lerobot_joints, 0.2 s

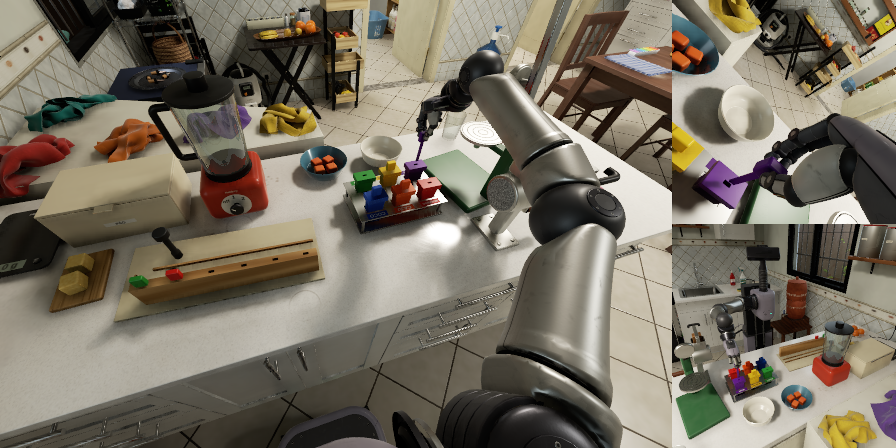R joints 102 55 91 54 -93 -66 3, 634 -402 194, 0 0 -100, 100 -7 0, 7, tips 14 29 104, 21 48 106, 6 49 105, -9 36 47. Torso joints 806. Base. Head -16 50. Camera 125 -24 564, 61 -18 -77, -28 -96 0
{"j1.pos": 101.8, "j2.pos": 54.7, "j3.pos": 91.2, "j4.pos": 53.5, "j5.pos": -92.8, "j6.pos": -65.6, "j7.pos": 3.2, "grip.pos": 8, "thumb_x.pos": 13.6, "thumb_y.pos": 29.1, "thumb_z.pos": 104.4, "index_x.pos": 21.3, "index_y.pos": 47.6, "index_z.pos": 105.8, "middle_x.pos": 6.0, "middle_y.pos": 49.4, "middle_z.pos": 104.8, "ring_x.pos": -9.1, "ring_y.pos": 36.5, "ring_z.pos": 47.2, "t1.pos": 805.7, "forward.pos": 0.0, "left.pos": 0.0, "turn_left.pos": 0.0, "pan.pos": -16.2, "tilt.pos": 50.4}

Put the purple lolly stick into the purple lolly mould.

{"j1.pos": 100.7, "j2.pos": 55.4, "j3.pos": 90.6, "j4.pos": 54.5, "j5.pos": -92.5, "j6.pos": -64.0, "j7.pos": 3.6, "grip.pos": 0, "thumb_x.pos": 16.7, "thumb_y.pos": 47.1, "thumb_z.pos": 97.3, "index_x.pos": 18.1, "index_y.pos": 36.2, "index_z.pos": 101.0, "middle_x.pos": 5.2, "middle_y.pos": 42.7, "middle_z.pos": 101.5, "ring_x.pos": -8.6, "ring_y.pos": 36.1, "ring_z.pos": 47.2, "t1.pos": 805.7, "forward.pos": 0.0, "left.pos": 0.1, "turn_left.pos": 0.0, "pan.pos": -16.2, "tilt.pos": 50.4}
